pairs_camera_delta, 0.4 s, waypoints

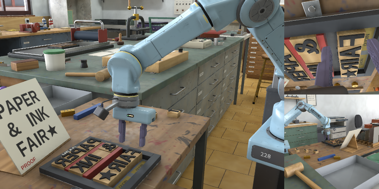R -48 115 723, -6 98 18, 92 12 -37, 46. Base. Camera 388, 0 -95 -30

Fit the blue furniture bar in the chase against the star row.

position x=-22 y=-33 z=+80 rotation rx=+1.5 ry=-36.6 rz=-11.7 grip=-4 | base forward=+0 left=+0 turn_left=+0.0
